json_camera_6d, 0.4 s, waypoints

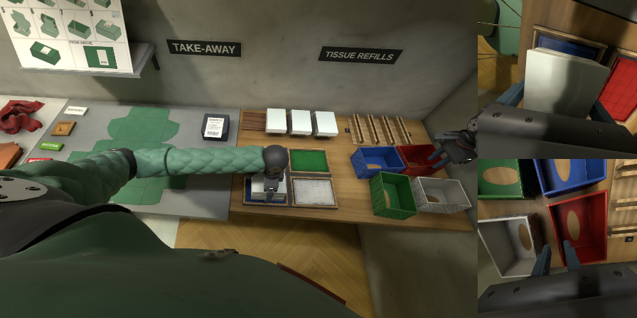R 755 10 820, 0 53 85, -4 -85 53, 26. L 114 110 845, 0 53 84, 5 -84 53, 100. Base. Camera 825, 0 -53 -85
{"right": {"position": [0.755, 0.010, 0.820], "rotation": [-0.999, 0.038, -0.019, -0.042, -0.849, 0.527], "gripper": 0.026}, "left": {"position": [0.114, 0.110, 0.845], "rotation": [-0.999, -0.036, 0.028, 0.045, -0.844, 0.534], "gripper": 0.100}, "base": [0.000, 0.000, 0.000]}

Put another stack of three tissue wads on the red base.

{"right": {"position": [0.755, 0.010, 0.820], "rotation": [-0.999, 0.038, -0.019, -0.042, -0.849, 0.527], "gripper": 0.026}, "left": {"position": [0.115, 0.061, 0.780], "rotation": [-0.996, 0.074, -0.040, -0.084, -0.843, 0.532], "gripper": 0.100}, "base": [0.000, 0.000, 0.000]}
